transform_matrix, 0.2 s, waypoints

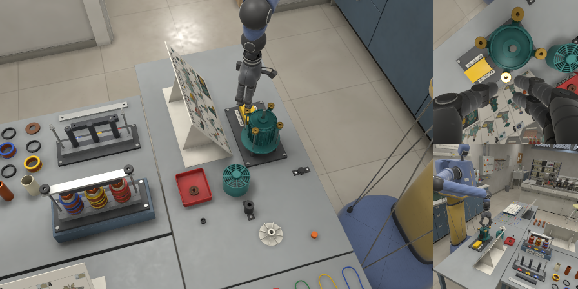R 676 -393 253, 0 0 -100, 62 79 0, 24, tips 0 -24 176, 15 23 178, -15 23 178. Base. Camera 1033 484 1357, -15 -54 -83, -96 27 0
matrix: -0.785 0.619 -0.002 0.676 0.619 0.785 0.005 -0.393 0.005 0.002 -1.000 0.253; gripper: 0.024; thumb: 0.000 -0.024 0.176; index: 0.015 0.023 0.178; middle: -0.015 0.023 0.178
base: 0.000 0.000 0.000

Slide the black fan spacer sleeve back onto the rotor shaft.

matrix: -0.861 0.509 -0.004 0.676 0.509 0.861 -0.001 -0.393 0.002 -0.003 -1.000 0.259; thumb: 0.000 -0.025 0.177; middle: -0.015 0.023 0.179
